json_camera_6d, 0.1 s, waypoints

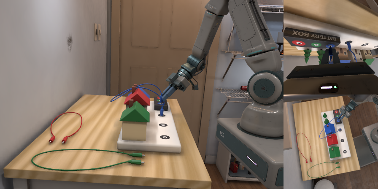R 97 13 1072, -68 72 -11, 39 24 -89, 11. Base. Camera 352, 5 -97 -24
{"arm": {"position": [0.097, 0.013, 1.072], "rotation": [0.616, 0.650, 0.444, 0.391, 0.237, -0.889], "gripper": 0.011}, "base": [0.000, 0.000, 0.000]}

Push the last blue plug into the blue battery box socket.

{"arm": {"position": [0.096, 0.025, 1.074], "rotation": [0.617, 0.650, 0.443, 0.390, 0.237, -0.890], "gripper": 0.000}, "base": [0.000, 0.000, 0.000]}
